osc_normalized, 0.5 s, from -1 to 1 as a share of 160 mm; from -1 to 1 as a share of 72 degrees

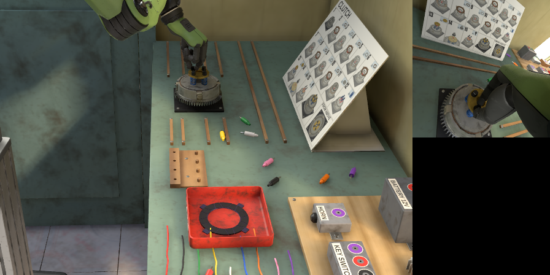R 378 -505 107, 1 1 -100, -44 -90 -1, 0, tips 15 36 125, 16 58 125, 6 44 74, -10 40 66. Base. Camera -1148 -604 814, 85 3 -53, 5 -100 3

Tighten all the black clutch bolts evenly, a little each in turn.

[0.002, 0.007, -0.005, -0.029, -0.017, -0.307, 1.00, 0.012, 0.070, -0.030, 0.016, -0.063, -0.032, 0.000, 0.002, -0.022, 0.000, -0.005, -0.023, 0.000, 0.000, 0.000]
